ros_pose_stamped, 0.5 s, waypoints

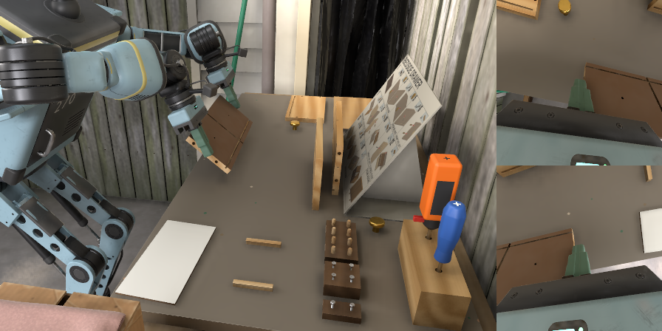R 542 -168 121, 42 -3 -91, -1 -100 3, 0. L 541 160 123, 41 2 -91, 1 -100 -2, 0. Base. Camera 804 -1036 551, -16 87 -46, 98 18 0
right_pose: {position: {x: 0.5415, y: -0.1675, z: 0.1209}, orientation: {x: 0.977, y: -0.002, z: 0.213, w: 0.015}}
right_gripper: {position: 0.0000}
left_pose: {position: {x: 0.5408, y: 0.1596, z: 0.1231}, orientation: {x: -0.977, y: -0.005, z: -0.211, w: 0.011}}
left_gripper: {position: 0.0000}
base: {forward: 0.0000, left: 0.0000, turn_left: 0.000}

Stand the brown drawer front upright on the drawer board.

right_pose: {position: {x: 0.5306, y: -0.1638, z: 0.1331}, orientation: {x: 0.998, y: -0.001, z: 0.070, w: 0.007}}
right_gripper: {position: 0.0002}
left_pose: {position: {x: 0.5292, y: 0.1552, z: 0.1357}, orientation: {x: -0.998, y: -0.004, z: -0.068, w: 0.003}}
left_gripper: {position: 0.0001}
base: {forward: 0.0004, left: 0.0001, turn_left: 0.000}
